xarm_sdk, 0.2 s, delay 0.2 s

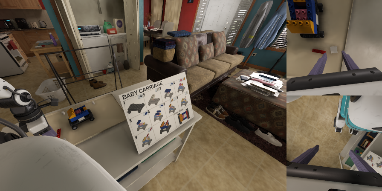R 242 -185 285, 0 0 -100, 0 100 0, 128. L 114 552 54, 1 0 -100, -12 -99 0, 62. Base. Head 35 38. Camera 141 49 530, 65 45 -62, 57 -82 0
right.set_servo_cartesian([242.2, -184.8, 285.1, 179.8, 0.0, 180.0])
right.set_gripper_position(850)
left.set_servo_cartesian([113.6, 551.5, 53.8, -179.9, -0.3, -6.8])
left.set_gripper_position(415)
base.move(0.0, 0.0, 0.0)
head.move(35.0, 38.0)

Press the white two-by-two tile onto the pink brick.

right.set_servo_cartesian([242.2, -184.7, 285.1, 179.9, 0.0, 180.0])
left.set_servo_cartesian([113.7, 551.7, 50.7, -179.9, -0.3, -6.8])
left.set_gripper_position(288)
base.move(-0.2, 0.0, 0.0)
